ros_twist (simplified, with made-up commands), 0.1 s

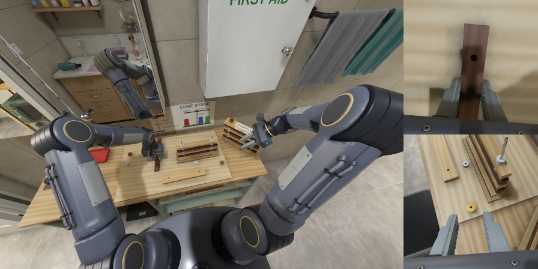R 391 -295 217, 16 62 -77, 97 -25 0, 32. L 509 162 25, 0 0 -100, 8 100 0, 25. Base. Camera 49 -16 743, 63 -13 -76, -20 -98 0

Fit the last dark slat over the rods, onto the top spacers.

right_twist: {linear: {x: 0.000, y: 0.000, z: 0.000}, angular: {x: 0.00, y: 0.00, z: 0.00}}
right_gripper: {position: 0.032}
left_twist: {linear: {x: 0.000, y: 0.000, z: 0.031}, angular: {x: 0.00, y: 0.00, z: 0.00}}
left_gripper: {position: 0.017}
cmd_vel: {linear: {x: 0.000, y: 0.000}, angular: {z: 0.00}}
